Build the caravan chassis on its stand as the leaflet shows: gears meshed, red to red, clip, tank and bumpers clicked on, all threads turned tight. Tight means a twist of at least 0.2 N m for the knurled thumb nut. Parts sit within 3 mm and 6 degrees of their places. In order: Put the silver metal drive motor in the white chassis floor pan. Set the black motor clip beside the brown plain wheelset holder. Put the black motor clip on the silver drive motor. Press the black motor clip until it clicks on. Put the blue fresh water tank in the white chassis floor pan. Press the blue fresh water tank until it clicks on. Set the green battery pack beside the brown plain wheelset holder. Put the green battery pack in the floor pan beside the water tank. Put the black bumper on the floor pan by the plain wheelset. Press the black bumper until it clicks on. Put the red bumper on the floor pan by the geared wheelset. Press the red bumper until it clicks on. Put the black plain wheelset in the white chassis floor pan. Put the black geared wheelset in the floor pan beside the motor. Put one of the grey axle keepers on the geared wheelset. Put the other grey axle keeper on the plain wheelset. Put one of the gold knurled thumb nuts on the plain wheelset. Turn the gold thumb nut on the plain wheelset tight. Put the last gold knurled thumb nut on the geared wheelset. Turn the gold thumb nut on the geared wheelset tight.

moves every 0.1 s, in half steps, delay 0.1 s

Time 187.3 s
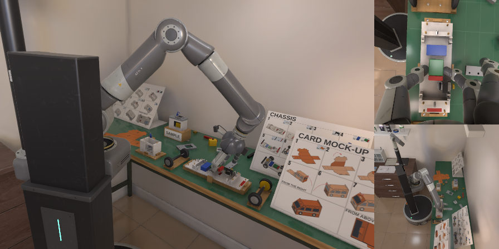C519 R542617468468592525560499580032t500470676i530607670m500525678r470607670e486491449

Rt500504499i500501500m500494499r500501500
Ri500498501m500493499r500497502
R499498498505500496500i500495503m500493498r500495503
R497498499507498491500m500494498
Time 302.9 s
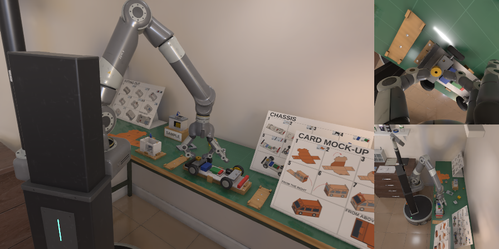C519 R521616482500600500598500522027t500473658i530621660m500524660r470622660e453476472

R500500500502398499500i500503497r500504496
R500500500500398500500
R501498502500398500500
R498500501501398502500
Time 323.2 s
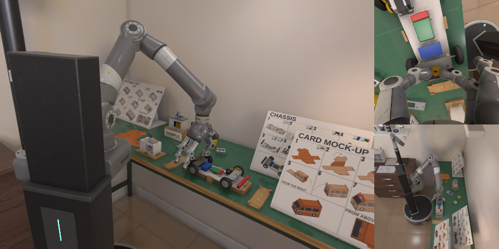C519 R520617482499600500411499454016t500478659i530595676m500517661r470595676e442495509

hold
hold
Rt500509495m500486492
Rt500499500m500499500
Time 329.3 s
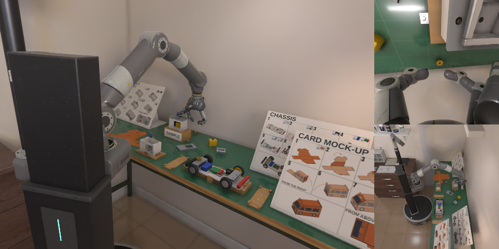C519 R521611592502598522416490553033t500471658i530625657m500527660r470624657e469504504

R500532534495454498500
R500536517499478498500
R498522507
hold
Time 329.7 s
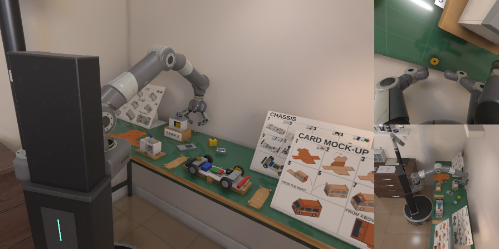C519 R521618598497598518404492526033t500471658i530624657m500527660r470624657e473513508

R500500500500500500500
hold
hold
hold
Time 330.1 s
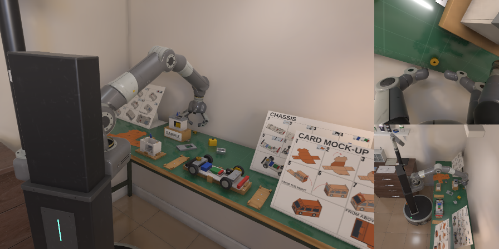C519 R521618598497598518404492526033t500471658i530624657m500527660r470624657e473513509

R502520499
R504540499
R503546501
R500538500
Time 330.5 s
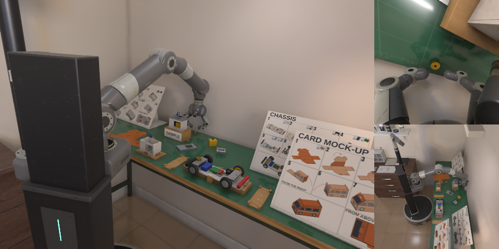C519 R522625598497598518404492526033t500471658i530624657m500527660r470624657e475517510

R500528500
R500516500
R500508500
hold
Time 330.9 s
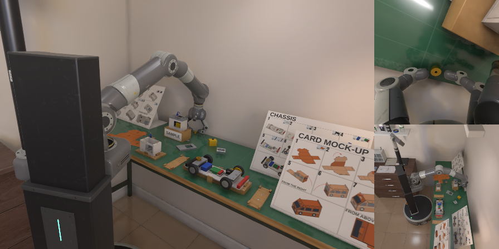C519 R522629598497598518404492526033t500471658i530624657m500527660r470624657e475519511

hold
hold
Rt500507500m500492500
Rm500490500
Rm500495500
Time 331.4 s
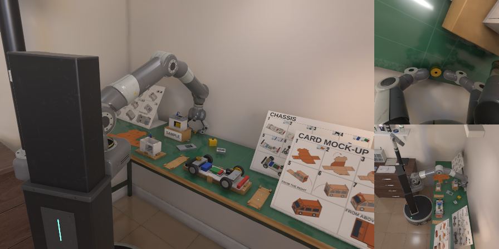C519 R522629598497598518404492526023t500475658i530625657m500521660r470624657e475519511

Rm500495500
Rt500502500
Rt500503500m500499500
Rt500501498i500499501m500495497r500499501
Rt500507495i500494505m500486492r500495505
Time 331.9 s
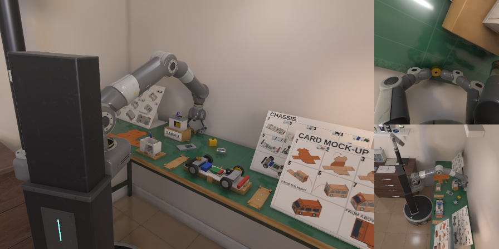C519 R522629598497598518404492526018t500477659i530624657m500519661r470624657e475519511

Rt500512492i500493506m500478486r500493506
Rt500512493i500492506m500479488r500493506
Rt500513493i500492506m500478488r500492506
Ri500492506m500479489r500492506
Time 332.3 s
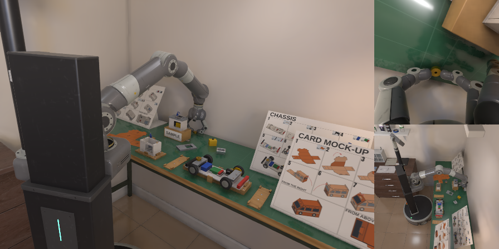C519 R522629598497598518404492526018t500477658i530615664m500518660r470617664e475519511

R500496500t500512493i500492505m500480489r500492506
R500490500t500511494i500492505m500481490r500492505
R500480500t500510494i500492505m500483491r500492505
R500470500t500510495i500492505m500484492r500494504
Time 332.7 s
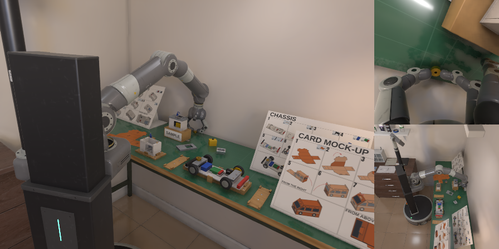C519 R522627598497598518404492526018t500477659i530606671m500518661r470606671e475518510

R500464500t500509495i500492505m500485492r500493504
R500462500i500494503m500486492r500496502
R500470500t500508496i500497501m500487493r500498501
Rr500498501
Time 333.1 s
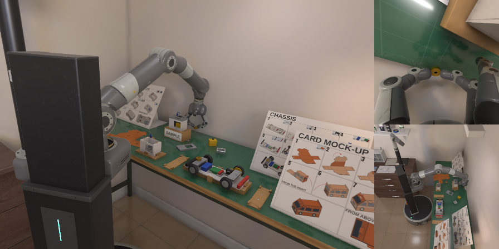C519 R522620598497598519404492526018t500477659i530598675m500518661r470601674e474514509

R500496500i500498501
Ri500497501
hold
R503488497t500507496m500488494r500499500
R506464493
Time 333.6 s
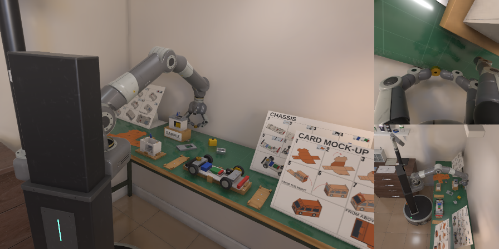C519 R522619598497598518404492526018t500477659i530594676m500518661r470599675e474514508

R510432487r500499500
R515402483r500497501
R521388472502500499500
R524388456502502495500
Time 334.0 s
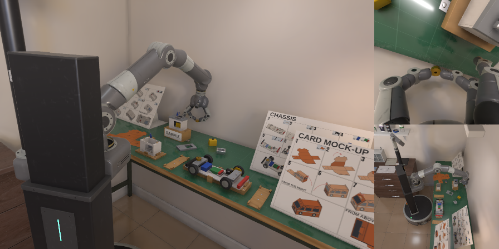C519 R524602595498598519404493526018t500477659i530594676m500518661r470596676e472505502

R525406432505502490500
R524432413506502483500
R527458397509504479500
R524478392512504476500
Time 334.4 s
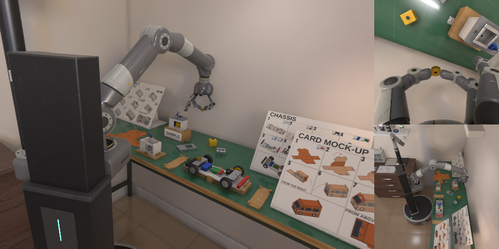C519 R530584579508597524404502527018t500477659i530594676m500518661r470595676e464487486

R522492386511504474500
R523498382508504477500
R524500379507504478500
R527502376504504481500
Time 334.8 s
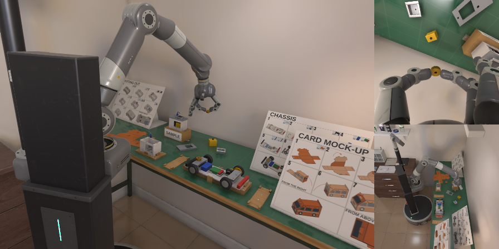C519 R536582553527591531407517531018t500477659i530594676m500518661r470595676e453475467

R525500377501504485500
R526500378498504488500
R527502378495504491500
R527500378493504498500
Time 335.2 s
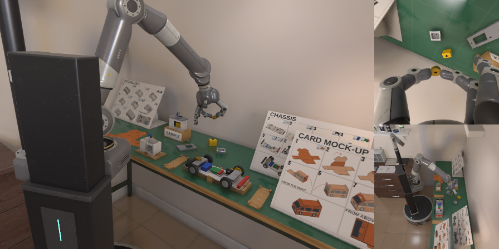C519 R542582526538587531410527534018t500477659i530594676m500518661r470595676e445470456

R530498379493504503500
R530500379491502510500
R527500387492502514500
R521500417494502513500
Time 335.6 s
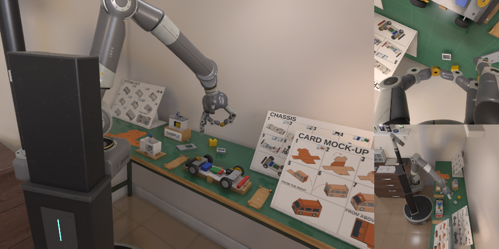C519 R548582498535590526410526534018t500477659i530594676m500518661r470595676e445469450

R514500447495500510500
R512500459497500510500
R513500461497500510500
R512500459497500510500
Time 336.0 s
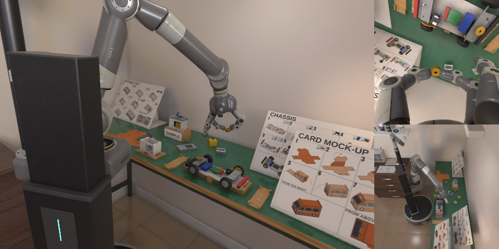C519 R551582486528593524408519534018t500477659i530594676m500518661r470595676e448470448

R511500461497500510500e520506486
R509502462497500510500e524506473
R510502460498500511500e528508468
R511502461498500511500e530510467
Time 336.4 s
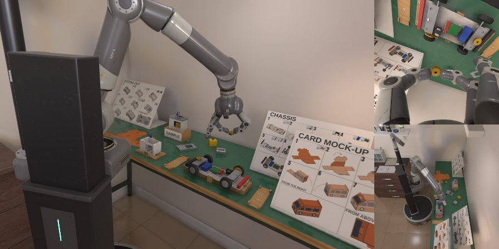C519 R553582477521595522407513533018t500477659i530594676m500518661r470595676e453472443

R511504463498500511500e529512465
R511504461498500511500e530514462
R511504461498498511500e530514462
R515524445498498516500e549526449
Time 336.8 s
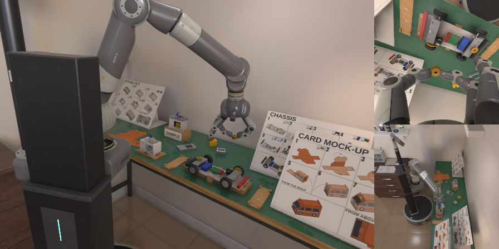C519 R555583468512597521406505533018t500477659i530594676m500518661r470595676e460474435

R520554424496500523500e574546426
R518584435496500519500e575554434
R509604469499500509500
R499592496
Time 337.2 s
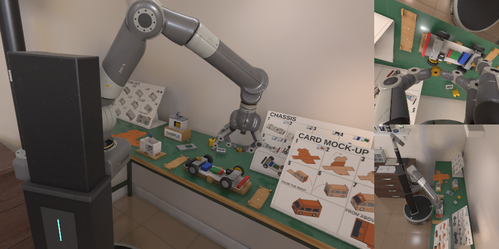C519 R559597455499598519406492532018t500477659i530594676m500518661r470595676e475485422

R496564501
R498534501
hold
hold
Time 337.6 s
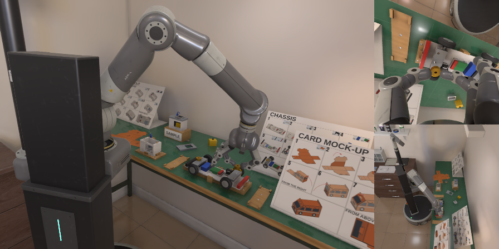C519 R558610455498598519406492532018t500477659i530594676m500518661r470595676e479488421

hold
hold
R500500500
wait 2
R499510498
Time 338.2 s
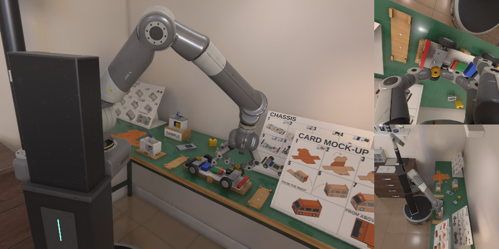C519 R558609455499598519406492532018t500477659i530594676m500518661r470595676e479488421

R499520496
R499520498
R500516500
R500512500
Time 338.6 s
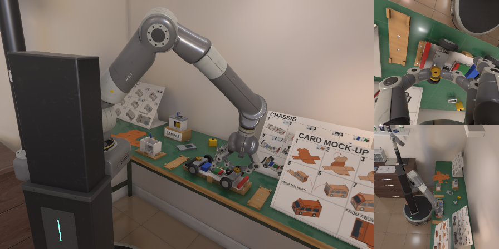C519 R558614454498598519406492532018t500477659i530594676m500518661r470595676e480489421

R499510498
R499506498
hold
hold
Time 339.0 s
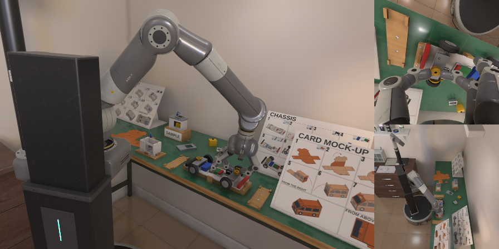C519 R558615454499598519406492532018t500477659i530594676m500518661r470595676e481490421

R500502500
R500504500
hold
hold
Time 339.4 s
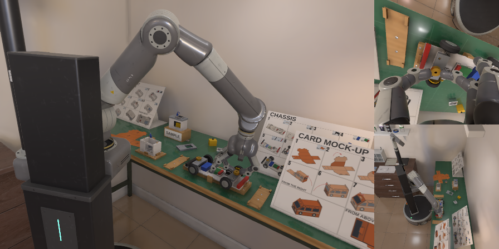C519 R558616454499598519406493532018t500477658i530594676m500518661r470594676e481490421

Rm500487493r500499500
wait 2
R500502500t500504498m500493496
Rt500501500m500499500
Rt500498500m500501500
Rt500497500m500503500
Rt500495500m500505500
Ri500509496m500506500r500509496
Rt500499500i500517491r500516492
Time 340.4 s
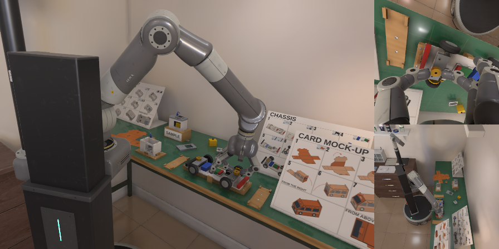C519 R558616454499598519406492532026t500473658i530596676m500522661r470596675e481490421

Ri500517490m500502499r500521488
Ri500516489r500518488
Ri500514489r500514489
R500500500496500500500t500501500i500511492r500509493
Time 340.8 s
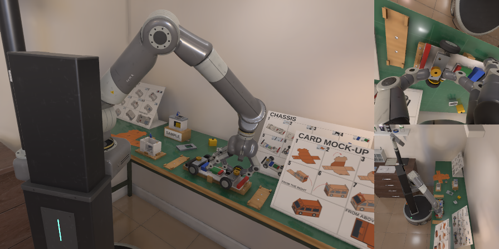C519 R558616454499598519406492532028t500473658i530617663m500524660r470619662e481490421

R501500502491500499500i500507495
R500498504485500499500i500503497r500502498
R500500504478500500500r500501499
R500500504478500500500i500501499
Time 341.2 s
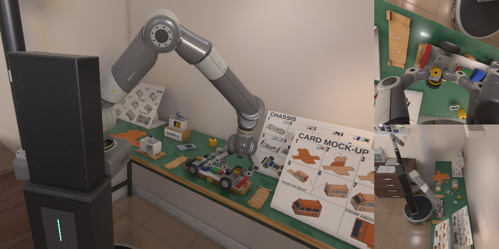C519 R558616454499600508406496533027t500474658i530621660m500524660r470622659e482489427

R501500502485500499500i500503497r500504496
R500498500491500499500i500503497r500503497
Ri500505496r500503497
Ri500503497
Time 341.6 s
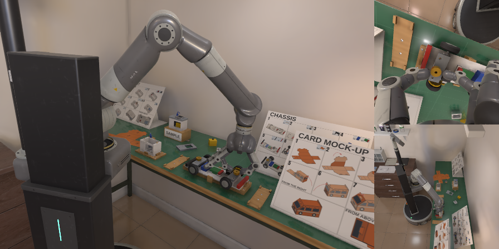C519 R558616455499600500406499533027t500474658i530620661m500524660r470622659e482488431

Rr500504496
Ri500504496
R500500500i500503497
hold
Rt500505500i500504496m500495500r500503498
hold
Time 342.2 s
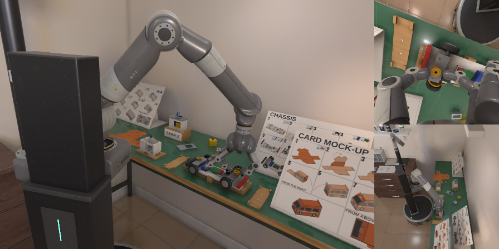C519 R558616455499600500406499533025t500475658i530619662m500523660r470623659e482488431

Rm500495500
Rt500499499i500505495m500495500
Rt500498499m500495500
Rt500502498i500505496m500496498r500499501
